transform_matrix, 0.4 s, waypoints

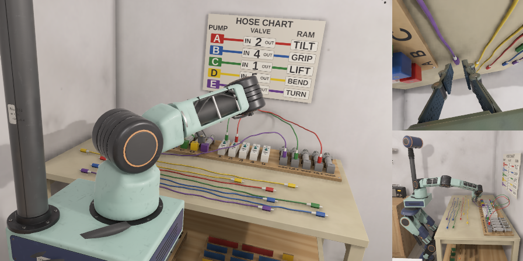R 601 171 836, -15 75 -64, -98 -20 0, 24. Camera -521 -281 1295, 92 24 -31, 28 -96 7
matrix: 0.130 -0.980 -0.151 0.601 -0.631 -0.199 0.750 0.171 -0.765 -0.002 -0.644 0.836; gripper: 0.024

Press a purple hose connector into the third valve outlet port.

matrix: 0.132 -0.980 -0.148 0.600 -0.629 -0.198 0.752 0.173 -0.766 -0.006 -0.643 0.822
